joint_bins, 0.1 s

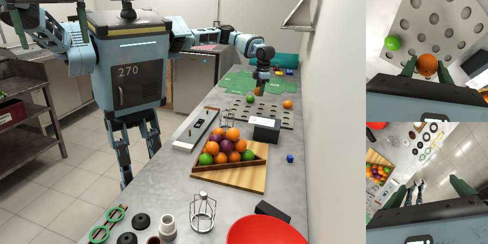R joints -39 147 74 47 109 -113 14, 529 -372 517, 9 0 -100, 0 -100 0, 110. L joints 64 93 -63 98 90 -80 63, 335 590 129, -1 0 -100, 85 -53 -1, 50. Torso joints 504. Base. Camera 1134 -448 608, -73 49 -47, 56 83 0

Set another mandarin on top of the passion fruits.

128 128 128 128 128 128 128 255 130 120 132 135 124 120 138 99 128 128 128 128
